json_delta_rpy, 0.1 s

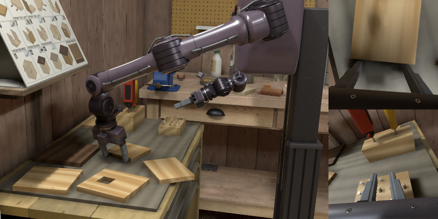R 341 -319 113, 90 6 -43, -8 -95 -29, 22. L 544 85 30, -16 -29 -94, -88 47 1, 80. Base. Camera 293 1545 595, 5 -96 -26, -100 -6 2

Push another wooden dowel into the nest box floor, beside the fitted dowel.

{"right": {"position": {"x": -3.1, "y": -6.9, "z": -2.5}, "rotation": {"roll": -4.3, "pitch": -1.7, "yaw": 1.5}}}
